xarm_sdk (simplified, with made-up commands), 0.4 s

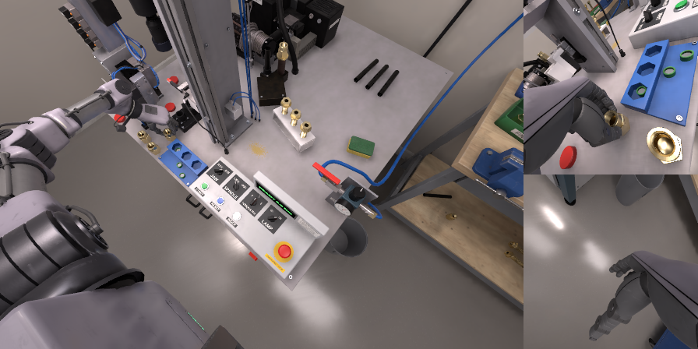R 8 -413 589, -67 -19 -72, 73 -5 -68, 96, tips 15 -12 123, 26 106 124, 5 106 125, -16 106 122, -40 102 103. L 331 636 891, 0 0 -100, -77 64 0, 25, tips 15 -25 124, 22 -65 125, 5 -66 125, -11 -40 61, -27 -38 56. Base. Head 40 68. Camera 204 36 1635, 29 24 -93, 64 -77 0
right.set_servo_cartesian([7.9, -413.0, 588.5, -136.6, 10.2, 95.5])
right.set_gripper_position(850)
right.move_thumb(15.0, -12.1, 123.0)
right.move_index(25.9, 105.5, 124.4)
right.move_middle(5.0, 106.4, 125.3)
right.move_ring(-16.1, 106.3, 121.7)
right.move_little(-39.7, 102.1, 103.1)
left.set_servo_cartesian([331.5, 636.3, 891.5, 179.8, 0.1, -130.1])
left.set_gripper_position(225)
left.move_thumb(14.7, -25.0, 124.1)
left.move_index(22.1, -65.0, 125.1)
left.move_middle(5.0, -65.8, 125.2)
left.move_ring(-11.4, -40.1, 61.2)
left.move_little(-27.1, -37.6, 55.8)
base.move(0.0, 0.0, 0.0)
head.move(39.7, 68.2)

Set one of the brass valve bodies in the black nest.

right.set_servo_cartesian([7.8, -413.2, 588.4, -136.6, 10.2, 95.5])
right.move_thumb(15.0, -12.0, 123.1)
right.move_index(25.9, 105.4, 124.4)
right.move_middle(5.0, 106.3, 125.3)
right.move_ring(-16.1, 106.2, 121.8)
right.move_little(-39.7, 102.0, 103.2)
left.set_servo_cartesian([330.8, 636.3, 899.0, 179.7, 0.1, -130.1])
left.set_gripper_position(93)
left.move_thumb(17.7, -52.1, 115.0)
left.move_index(21.2, -51.6, 121.2)
left.move_middle(5.0, -51.5, 118.9)
left.move_ring(-11.4, -40.7, 57.5)
left.move_little(-27.1, -38.1, 53.5)
head.move(39.5, 68.1)
